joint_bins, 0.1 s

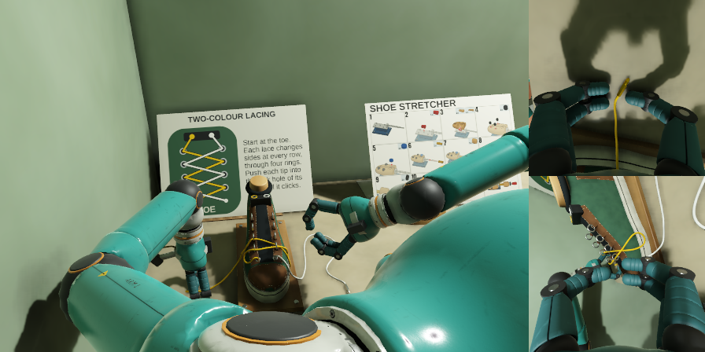R joints 70 72 -78 135 11 -44 -100, 470 -95 128, 69 52 -50, -42 -28 -86, 13, tips 0 -16 130, 12 14 131, -12 14 131. L joints 78 32 -63 63 73 -85 -146, 574 124 -1, 1 0 -100, 98 -18 1, 19, tips 0 19 129, 12 -17 130, -12 -17 130. Torso joints 471. Base. Camera -125 320 613, 79 -42 -44, -49 -87 -5

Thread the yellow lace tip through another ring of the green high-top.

128 128 128 128 128 128 128 26 128 128 128 128 128 128 128 128 128 128 128 128 128 128 128 128 65 128 130 128 128 127 127 128 128 127 128 128 128 128
